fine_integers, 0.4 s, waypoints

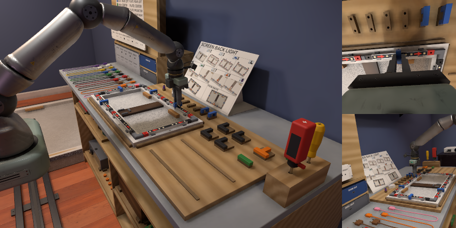R 688 0 77, 8 0 -100, 1 -100 0, 13. Camera 133 -839 502, 47 76 -44, 85 -53 0
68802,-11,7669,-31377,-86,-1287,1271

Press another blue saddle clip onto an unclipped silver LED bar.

68820,-20,6669,-31380,53,-1284,0
